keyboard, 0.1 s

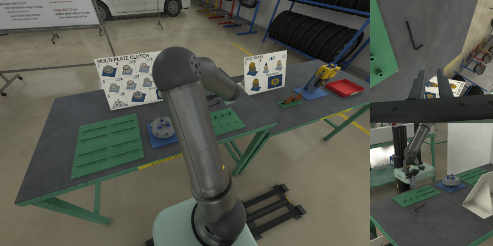R 219 498 656, 13 62 77, -33 -71 63, 20. Base. Camera 626, 0 75 66, 100 0 0

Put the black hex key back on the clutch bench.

esc
